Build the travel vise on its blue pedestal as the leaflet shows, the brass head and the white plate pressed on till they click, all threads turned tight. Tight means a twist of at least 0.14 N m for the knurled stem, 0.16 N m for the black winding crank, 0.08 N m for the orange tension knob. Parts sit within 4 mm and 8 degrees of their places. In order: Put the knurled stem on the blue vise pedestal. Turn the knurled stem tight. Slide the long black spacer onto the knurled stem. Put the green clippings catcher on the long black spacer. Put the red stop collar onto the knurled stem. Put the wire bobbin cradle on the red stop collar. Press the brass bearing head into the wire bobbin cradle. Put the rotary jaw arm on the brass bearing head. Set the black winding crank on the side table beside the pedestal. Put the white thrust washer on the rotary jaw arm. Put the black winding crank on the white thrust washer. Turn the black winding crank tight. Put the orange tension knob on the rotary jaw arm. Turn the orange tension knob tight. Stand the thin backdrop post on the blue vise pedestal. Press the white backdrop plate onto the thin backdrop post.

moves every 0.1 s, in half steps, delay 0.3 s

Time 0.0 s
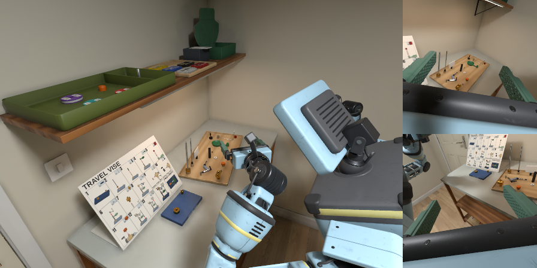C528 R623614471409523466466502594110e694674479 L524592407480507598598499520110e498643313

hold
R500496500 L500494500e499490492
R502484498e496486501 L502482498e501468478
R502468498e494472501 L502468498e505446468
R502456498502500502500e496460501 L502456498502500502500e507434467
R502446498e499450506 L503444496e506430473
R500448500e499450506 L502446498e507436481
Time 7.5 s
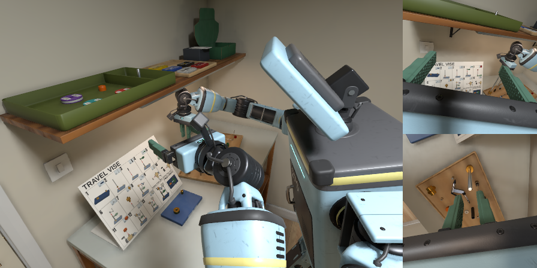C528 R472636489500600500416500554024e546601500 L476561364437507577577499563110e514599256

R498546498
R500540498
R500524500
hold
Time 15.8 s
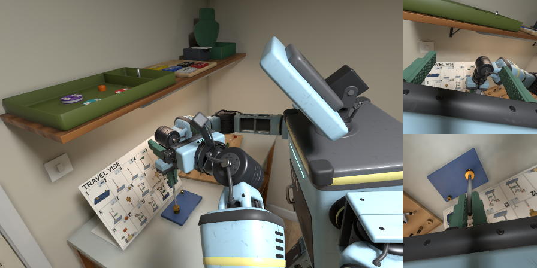C528 R462648417500600500428501430009e520603467 L476561364437507577577499563110e514599256

R500504498500612500500
R500504498500616500500
R500504498500616500500
R500504498500614500500
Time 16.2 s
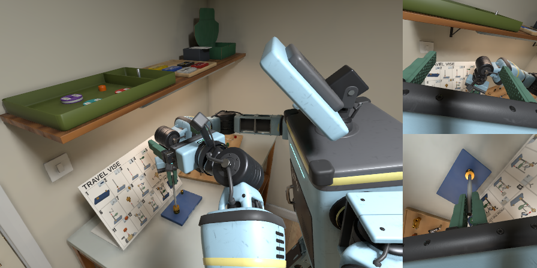C528 R462648417500600501401500487009e520604466 L476561364437507577577499563110e514599256

R500504498500614500500
R500504500500614500500
R500504500500614500500
R500504500500614500500
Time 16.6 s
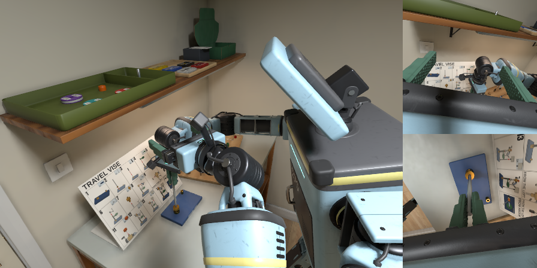C528 R462648417501600501426500567009e520606466 L476561364437507577577499563110e514599256

R500504500500616500500e501520494
R500504500500616500500
R500504500500614500500
R500504500500616500500
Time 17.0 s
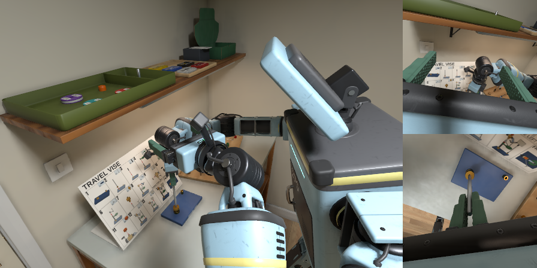C528 R462648417501600500503500600009e520609465 L476561364437507577577499563110e514599256

R500504502500616500500
R500504502500614500500
R500504502500614500500
R500504502500612500500
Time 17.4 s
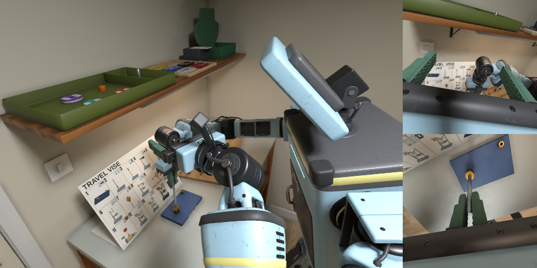C528 R462648417501600500578499563009e520612464 L476561364437507577577499563110e514599256

R500504502500592500500e500498502
R502504502500566500500e500478512
R502504502500536500500
hold
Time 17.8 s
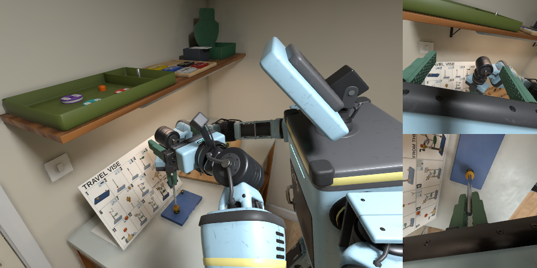C528 R462648417501600500599500485009e520613464 L476561364437507577577499563110e514599256

R502498502
R502494502
hold
hold
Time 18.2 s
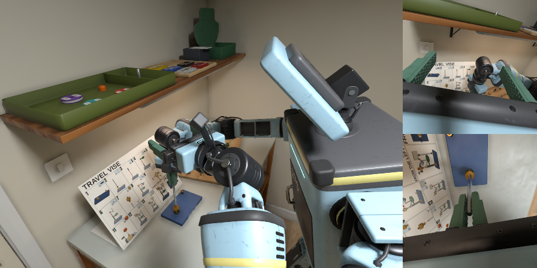C528 R462648417500600500593500464009e520611465 L476561364437507577577499563110e514599256

hold
hold
R502494500502500500513
hold
R502496500500500500500
